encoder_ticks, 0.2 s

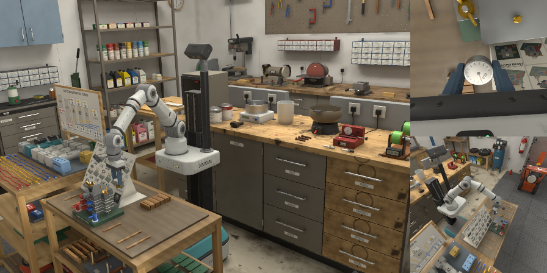R joints -16 40 86 1 55 20, 624 169 187, 0 0 -100, -7 -100 0, 42. Torso joints 473. Base. Camera 1620 1737 954, -70 -65 -29, -67 74 -5
1865,2508,3022,2054,2675,2275,42,473,0,0,2048

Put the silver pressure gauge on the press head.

1876,2504,2992,2054,2714,1986,33,473,0,0,2048
